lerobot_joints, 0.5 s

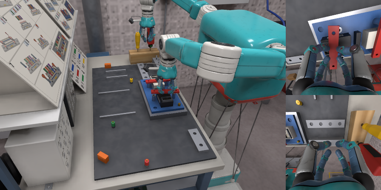R joints 96 85 -79 123 -71 88 13, 370 -310 199, 0 0 -100, -72 -70 0, 21, tips 0 -17 123, 17 0 123, 0 17 123, -17 0 123. L joints 100 42 -86 112 -79 77 33, 372 78 117, 0 1 -100, 56 -83 0, 26, tips 0 19 120, 20 0 122, 0 -21 122, -21 0 122. Torso joints 458. Base. Camera 625 780 636, -17 -79 -60, -98 21 1
{"right_j1.pos": 95.9, "right_j2.pos": 85.2, "right_j3.pos": -78.9, "right_j4.pos": 122.7, "right_j5.pos": -70.6, "right_j6.pos": 87.6, "right_j7.pos": 12.9, "right_grip.pos": 17, "right_thumb_x.pos": 0.0, "right_thumb_y.pos": -17.4, "right_thumb_z.pos": 122.9, "right_index_x.pos": 16.8, "right_index_y.pos": 0.0, "right_index_z.pos": 122.8, "right_middle_x.pos": 0.0, "right_middle_y.pos": 16.8, "right_middle_z.pos": 123.1, "right_ring_x.pos": -16.7, "right_ring_y.pos": 0.0, "right_ring_z.pos": 122.9, "left_j1.pos": 100.0, "left_j2.pos": 41.6, "left_j3.pos": -86.3, "left_j4.pos": 112.4, "left_j5.pos": -79.4, "left_j6.pos": 76.8, "left_j7.pos": 33.2, "left_grip.pos": 21, "left_thumb_x.pos": 0.0, "left_thumb_y.pos": 18.9, "left_thumb_z.pos": 120.3, "left_index_x.pos": 20.5, "left_index_y.pos": 0.0, "left_index_z.pos": 121.9, "left_middle_x.pos": 0.0, "left_middle_y.pos": -20.8, "left_middle_z.pos": 121.7, "left_ring_x.pos": -20.9, "left_ring_y.pos": 0.0, "left_ring_z.pos": 122.0, "t1.pos": 458.2, "forward.pos": 0.0, "left.pos": 0.0, "turn_left.pos": 0.0}

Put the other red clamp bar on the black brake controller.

{"right_j1.pos": 95.9, "right_j2.pos": 85.3, "right_j3.pos": -78.9, "right_j4.pos": 122.7, "right_j5.pos": -70.5, "right_j6.pos": 87.6, "right_j7.pos": 12.8, "right_grip.pos": 17, "right_thumb_x.pos": 0.0, "right_thumb_y.pos": -17.7, "right_thumb_z.pos": 122.7, "right_index_x.pos": 16.8, "right_index_y.pos": 0.0, "right_index_z.pos": 122.4, "right_middle_x.pos": 0.0, "right_middle_y.pos": 16.8, "right_middle_z.pos": 122.7, "right_ring_x.pos": -16.7, "right_ring_y.pos": 0.0, "right_ring_z.pos": 122.5, "left_j1.pos": 100.0, "left_j2.pos": 37.3, "left_j3.pos": -87.4, "left_j4.pos": 110.5, "left_j5.pos": -81.1, "left_j6.pos": 75.0, "left_j7.pos": 45.8, "left_grip.pos": 9, "left_thumb_x.pos": 0.0, "left_thumb_y.pos": -5.1, "left_thumb_z.pos": 104.3, "left_index_x.pos": -16.5, "left_index_y.pos": 0.0, "left_index_z.pos": 92.0, "left_middle_x.pos": 0.0, "left_middle_y.pos": 16.2, "left_middle_z.pos": 92.7, "left_ring_x.pos": 17.2, "left_ring_y.pos": 0.0, "left_ring_z.pos": 92.1, "t1.pos": 458.2, "forward.pos": 0.1, "left.pos": 0.0, "turn_left.pos": 0.0}
